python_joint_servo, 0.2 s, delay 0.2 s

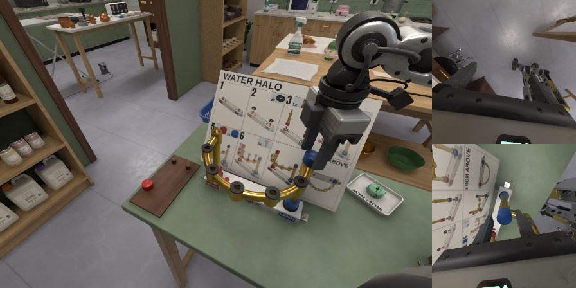R joints 102 85 -90 131 -81 99 -23, 306 -325 1066, 0 0 -100, -94 35 0, 46. L joints 6 113 2 102 114 -93 12, 342 455 1150, 0 0 -100, 0 -100 0, 110. Torso joints 464. Base. Head -23 41. Camera 118 -33 1345, 69 -29 -66, -39 -92 0
right.servo_j([1.782, 1.483, -1.563, 2.279, -1.415, 1.724, -0.408])
right.gripper.move(0.046)
left.servo_j([0.111, 1.966, 0.032, 1.785, 1.987, -1.625, 0.212])
left.gripper.move(0.110)
torso.move(0.464)
base.move(0.000, 0.000, 0.000)
head.move(-0.400, 0.722)

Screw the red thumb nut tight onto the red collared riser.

right.servo_j([1.829, 1.355, -1.487, 2.248, -1.315, 1.794, -0.382])
right.gripper.move(0.048)
left.servo_j([0.108, 1.967, 0.034, 1.783, 1.987, -1.625, 0.211])
head.move(-0.398, 0.722)
